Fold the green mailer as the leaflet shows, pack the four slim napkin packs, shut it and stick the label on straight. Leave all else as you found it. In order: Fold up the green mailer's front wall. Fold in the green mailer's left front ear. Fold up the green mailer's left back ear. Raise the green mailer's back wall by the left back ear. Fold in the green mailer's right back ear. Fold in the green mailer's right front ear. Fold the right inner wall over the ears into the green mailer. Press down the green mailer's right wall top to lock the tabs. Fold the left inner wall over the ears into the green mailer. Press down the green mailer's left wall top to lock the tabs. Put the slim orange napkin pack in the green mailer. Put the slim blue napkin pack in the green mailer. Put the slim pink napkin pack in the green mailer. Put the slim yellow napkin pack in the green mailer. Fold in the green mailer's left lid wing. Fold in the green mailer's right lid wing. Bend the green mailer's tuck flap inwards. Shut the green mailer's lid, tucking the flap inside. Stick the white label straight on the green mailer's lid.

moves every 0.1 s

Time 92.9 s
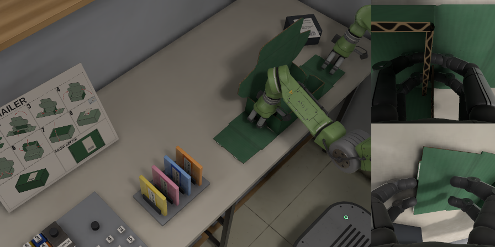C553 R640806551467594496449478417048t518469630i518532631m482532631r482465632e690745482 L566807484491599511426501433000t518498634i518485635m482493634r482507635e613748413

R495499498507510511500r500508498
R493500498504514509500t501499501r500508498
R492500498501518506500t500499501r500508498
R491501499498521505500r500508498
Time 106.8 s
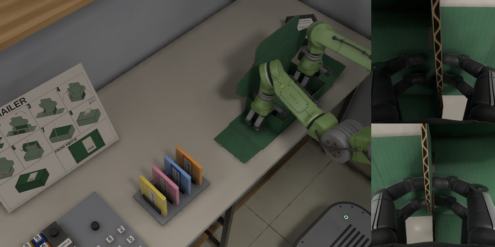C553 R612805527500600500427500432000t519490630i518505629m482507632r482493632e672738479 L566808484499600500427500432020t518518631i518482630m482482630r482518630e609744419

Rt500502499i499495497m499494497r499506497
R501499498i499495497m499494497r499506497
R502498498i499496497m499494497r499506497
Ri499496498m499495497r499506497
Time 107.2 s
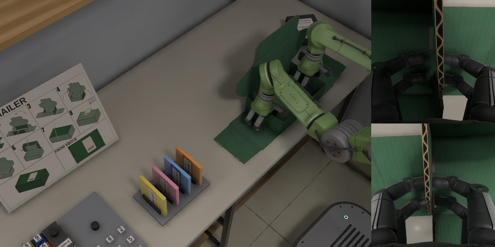C553 R612805526500600500427500431000t519490630i518505629m482507632r482493632e673739479 L566808484499600500427500432020t518518631i518482630m482482630r482518630e609744419

R501499499i499496498m499495497r499506497
Ri499496498m499495497r499506497
Ri499497498m499494497r499506497
Ri499497498m499494497r499506497 Lt500495500i500504500m500504500r500496500
Ri499497498m499494497r499506497 Li500505500
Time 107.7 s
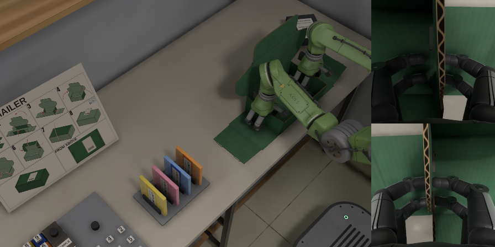C553 R612805526500600500427500432000t519490630i518505629m482508632r482493632e673739479 L567808484499600500427500432016t518516631i518484630m482484630r482517630e609744419

Ri499497498m499494497r499506496 Lt500495500m500505500r500495500
Lt500497500i500505500m500505500r500495500
Lt500497500i500505500m500505500r500495500
Lt500497500i500505500m500505500r500495500
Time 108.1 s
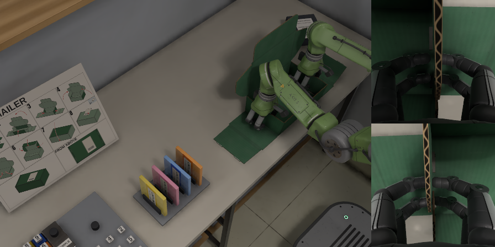C553 R612805526500600500427500431000t519490630i518505629m482508632r482493631e673739479 L566808484499600500427500432006t518511631i518490630m482490630r482511630e609744419

Lt500496500i500505500m500505500r500495500
Lt500496500i500505500m500505500r500495500
Lt500496500i500504500m500502500r500501500
Lt500495496i500509494m500509494r500491494
Lt500488490i500519485m500519485r500480485
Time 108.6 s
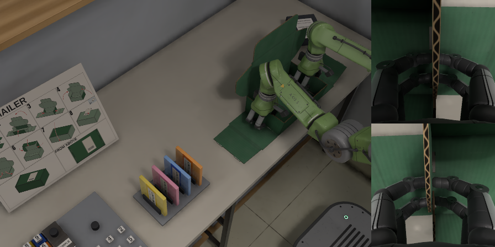C553 R612805526500600500427500431000t519490630i518505629m482508632r482493631e673739479 L567808484499600500427500432000t518508631i518493631m482493630r482509631e609744419

Lt500482484i500527475m500527476r500471476
Li500526477m500526478
Lt500484487i500526479r500474479
Lm500526479
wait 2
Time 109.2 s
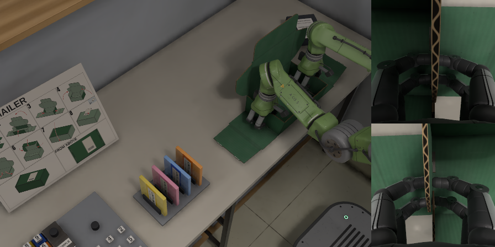C553 R612805526500600499427500432000t519490630i518505629m482508632r482493631e673738479 L567808484499600500427500432000t518506629i518494628m482494629r482507629e609745419

Rt500501499i500498499m500496498r500504498 L501501499502500502500
Rt500501500i500499500m500499500r500501500 L501503499504500503500
Rt500499500i500501500m500501500r500499500 L502506498503500503500
R501499499t500498500i500502500m500502500r500499500 L502507497
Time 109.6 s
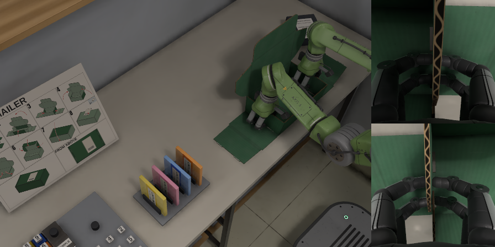C553 R612805526500600500427500431001t519489631i518506630m482508632r482492632e673738479 L566809484496600503427500432000t518506628i518494628m482494629r482507629e611746417

R500498499t500498500i500502500m500502500r500498500 L503510497
R500497500t500497500i500503500m500503500r500497500 L503512496t501485489i500525481
R500494500t500493500i500509500m500508499r500491499 L503512496
R500491500t500488500i500514501m500513499r500487499 L503512496
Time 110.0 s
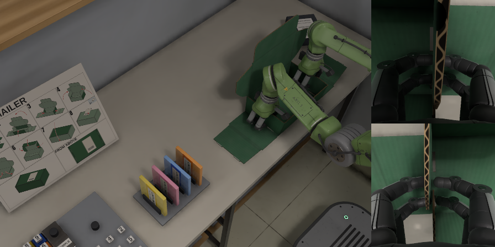C553 R612804526500600500427499431009t519485631i518510630m482512632r482488632e673738479 L567809484496600504427500432000t518507627i518495626m482495628r482507629e611746417

R500483500t500485501i500518501m500516499r500483499
R501474501499500501500t500486502i500517501m500516500r500484500
R504464504498500502500t499492500i500512500r500489500
R508460508497500503500
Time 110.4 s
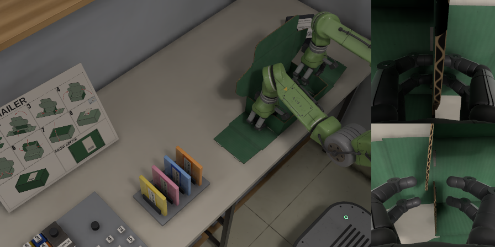C553 R613793527498600499427497431045t519468632i518529631m482530631r482470631e673735479 L567809484496600504427500432000t519507626i518495626m482495628r482507628e611746417

R520471519495500504500t500500499
R531487529493500506500
R537501535493500506500
R538507536494500506500e514505519 Le502502497
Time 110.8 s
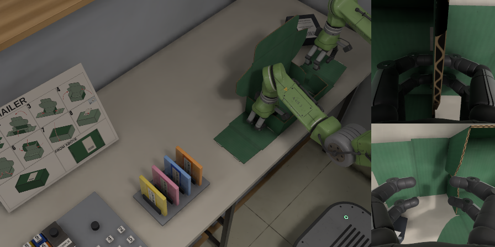C553 R624786537490599490428486432048t519468631i518532631m482532631r482468631e679733484 L567809484496600504427500432000t519507626i518495626m482495628r482507628e611746417

R537511535495500506500
R535515533495500506500
R527523525495500505500
R518529516496500504500
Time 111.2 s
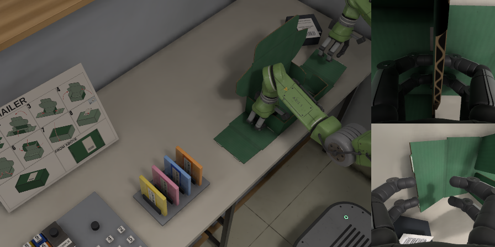C553 R638793550481597482430474434048t519468631i518532631m482532631r482468631e684735493 L567809484496600504427500432000t519507626i518495626m482495628r482507628e611746417

R507528506497500503500
R499522500498500502500
R493513494499500502500
R491505490499500502500
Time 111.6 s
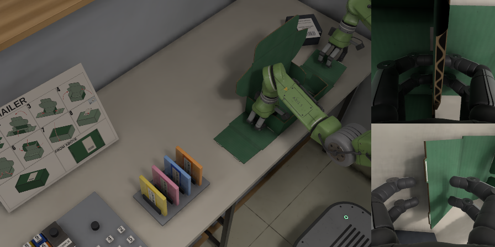C553 R639802551477595478431468435048t519468631i518532631m482532631r482468631e684737495 L567809484496600504427500432000t519507626i518495626m482495628r482507628e611746417

R490499489
R489495490
R490488491499500501500
R491481491497500503500
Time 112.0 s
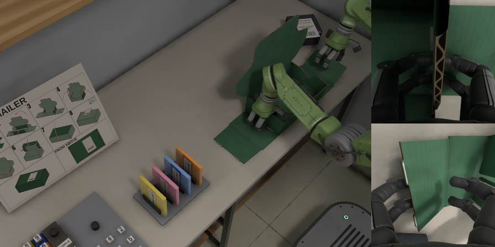C553 R635800547476594477432467435048t519468631i518532631m482532631r482468631e684737493 L567809484496600504427500432000t519507626i518495626m482495628r482507628e611746417

R489473489496500504500
R485468487495500505500
R482468484495500504500
R481470482496500504500t500500499
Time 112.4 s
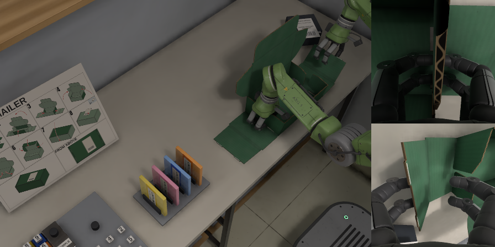C553 R629788542470591472434459437048t519468631i518532631m482532631r482468631e683733491 L567809484496600504427500432000t519507626i518495626m482495628r482507628e611746417

R479472480496500504500
R479476479495500505500
R485485486
Rt499501500
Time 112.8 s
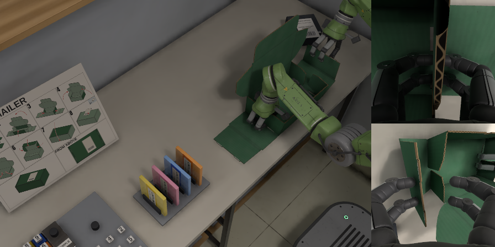C553 R621779534465588467436452440049t519467631i518532631m482532631r482467631e682730489 L567809484496600504427500432000t519507626i518495626m482495628r482507628e611746417

hold
hold
Rt500502500
hold
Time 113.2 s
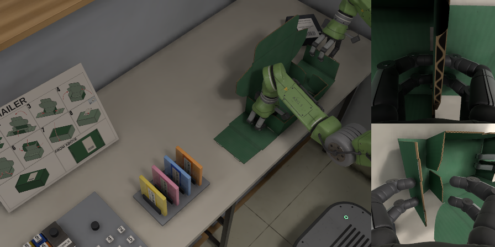C553 R621779534465588467436452440048t518467631i518532631m482532631r482467631e682730489 L567809484496600504427500432000t519507626i518495626m482495628r482507628e611746417

R498501500
hold
hold
hold
